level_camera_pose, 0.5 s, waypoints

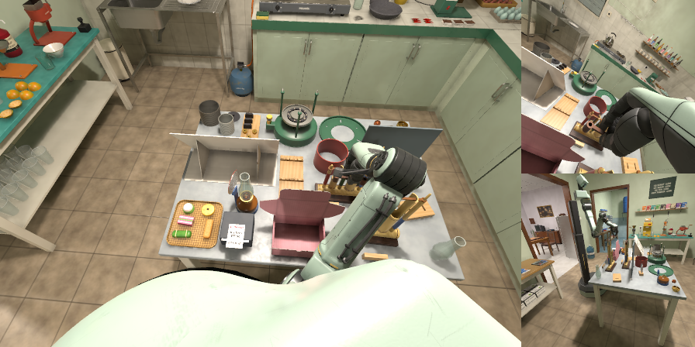R 260 604 413, 0 100 6, 20 -6 98, 3, tips 19 44 148, 31 64 150, 9 66 150, -13 52 68. Base. Head -39 55. Camera 974, 0 82 57, 100 0 0
R565651353500600506520494598003t500500500i500500500m500500500r500500500 B500500500 E500500

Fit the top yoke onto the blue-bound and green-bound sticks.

R595648349501600508520492598000t502518494i498491496m499491496r500500499
